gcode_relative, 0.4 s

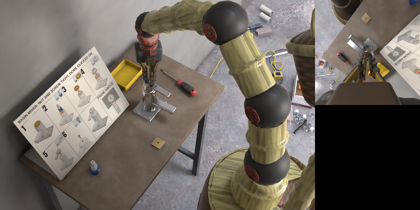R 485 -345 199, 0 0 -100, 90 44 0, 7. Base. Camera 171 661 1493, 16 -56 -81, -96 -27 0

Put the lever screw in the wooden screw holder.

G91 G1 X-32.8 Y71.6 Z1.8 A-0.2 B-0.2 C-13.8 S5.2
